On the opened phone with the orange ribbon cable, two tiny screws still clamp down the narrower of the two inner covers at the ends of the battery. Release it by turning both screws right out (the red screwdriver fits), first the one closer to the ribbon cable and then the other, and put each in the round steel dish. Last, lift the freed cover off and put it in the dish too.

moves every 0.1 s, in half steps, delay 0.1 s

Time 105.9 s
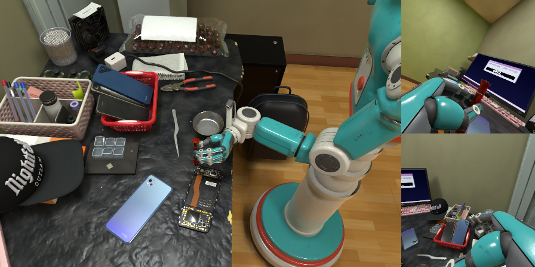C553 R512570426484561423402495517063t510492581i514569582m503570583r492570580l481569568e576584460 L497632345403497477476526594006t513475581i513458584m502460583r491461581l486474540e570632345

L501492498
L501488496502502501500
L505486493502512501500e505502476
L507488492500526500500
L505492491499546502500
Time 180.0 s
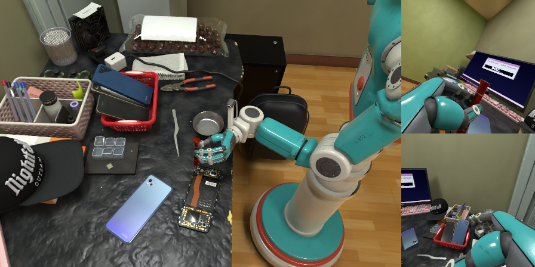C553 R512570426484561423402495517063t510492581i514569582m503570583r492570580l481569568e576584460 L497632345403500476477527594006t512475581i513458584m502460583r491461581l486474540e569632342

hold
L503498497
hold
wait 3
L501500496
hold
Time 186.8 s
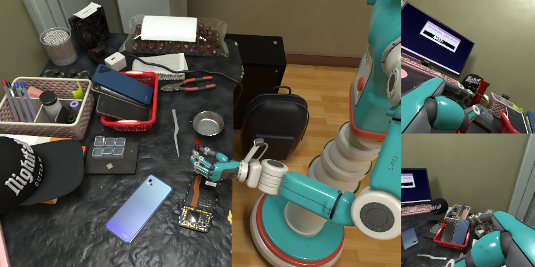C553 R512570426484561423402495517063t510492581i514569582m503570583r492570580l481569568e576584460 L498632344420500560558526577006t512475581i513458584m502460583r491461581l486474540e578624310

L502498505500466500500
L502498505498466499500
L503500503498466499500
L502498505500466500500
L502498505500466500500
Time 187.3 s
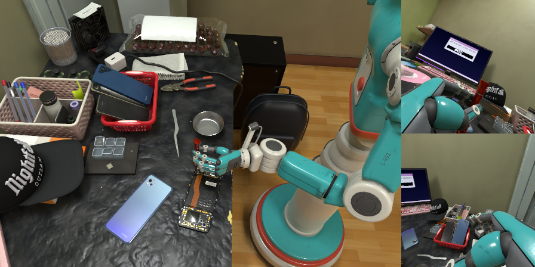C553 R512570426484561423402495517063t510492581i514569582m503570583r492570580l481569568e576584460 L498632344406501535534526590006t512475581i513458584m502460583r491461581l486474540e580631322

L502498505500466500500
L503498503500466500500
L501498503499466502500
L501498503499466502500e475502544
L500498504502468501500
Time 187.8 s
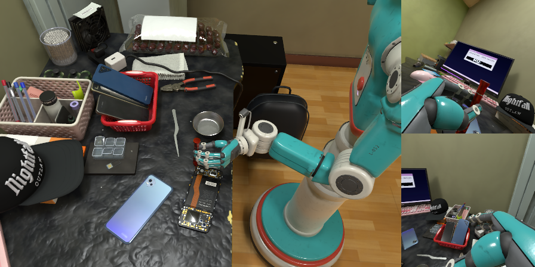C553 R512570426484561423402495517063t510492581i514569582m503570583r492570580l481569568e576584460 L497632345400500501501527596006t512475581i513458584m502460583r491461581l486474540e577634334

L500500504502468501500e466496534
L501502503500466500500e459492529
L500500500500468500500
L500498500500480500500
hold
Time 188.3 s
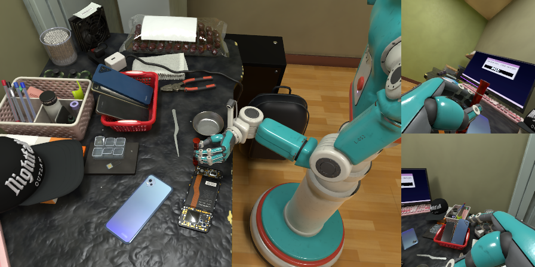C553 R512570426484561423402495517063t510492581i514569582m503570583r492570580l481569568e576584460 L497632345403500476477527594006t512475581i513458584m502460583r491461581l486474540e569632342

hold
L503500497
Le491496496
L503494499
L503490499500502500500
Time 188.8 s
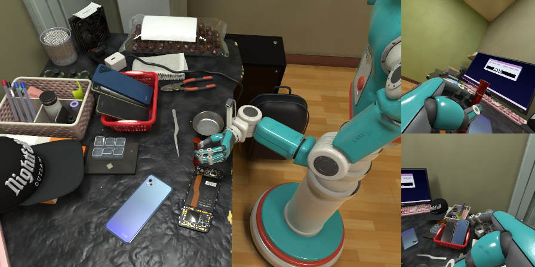C553 R512570426484561423402495517063t510492581i514569582m503570583r492570580l481569568e576584460 L497631345403500477478527594006t512475581i513458584m502460583r491461581l486474540e569632342

L503488497500512500500e502502477
L504488495500526500500e512502457
L504492491500544500500e522500436
L504496489500560500500e528490414
L504498489500572500500e523476400
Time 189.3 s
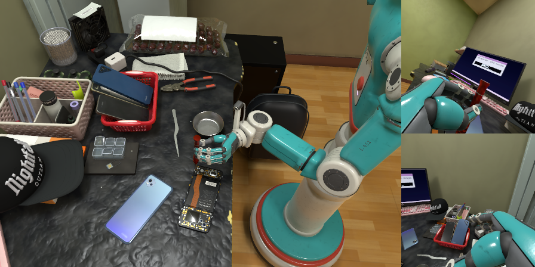C553 R512570426484561423402495517063t510492581i514569582m503570583r492570580l481569568e576584460 L498630345401500514513527595006t512475581i513458584m502460583r491461581l486474540e574632328

L502498488500578500500e515458394
L500498489500580500500e502444400
L499498491502580501500e488436414
L497500490500578500500e474432432
L497500490500578500500e461432451
